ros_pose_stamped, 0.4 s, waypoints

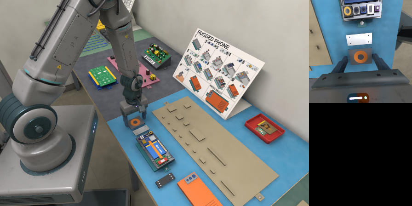R 319 256 823, 0 0 -100, -87 -49 0, 80. Base. Camera 378 -395 1523, 3 74 -68, 100 -5 0
pose: {position: {x: 0.3192, y: 0.2556, z: 0.8228}, orientation: {x: 0.864, y: -0.503, z: 0.001, w: 0.002}}
gripper: {position: 0.0796}
base: {forward: 0.0000, left: 0.0000, turn_left: 0.000}

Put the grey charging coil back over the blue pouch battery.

pose: {position: {x: 0.3192, y: 0.2552, z: 0.8163}, orientation: {x: 0.865, y: -0.503, z: -0.002, w: 0.001}}
base: {forward: -0.0009, left: 0.0000, turn_left: -0.001}
